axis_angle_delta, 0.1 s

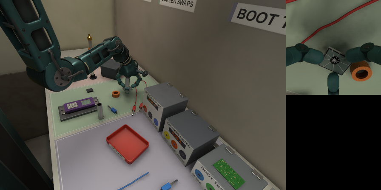R 407 160 29, 0 -1 -100, -100 0 0, 37, tips 0 -25 135, 24 14 136, -24 14 136. Base. Camera 143 -403 468, 43 67 -61, 87 -49 7

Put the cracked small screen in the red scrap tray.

position: 0.0 0.0 0.2; gripper: 2.2; thumb: 0.0 0.0 0.0; index: -0.4 -0.2 -0.2; middle: 0.4 -0.2 -0.2
base: 0.0 0.0 0.0
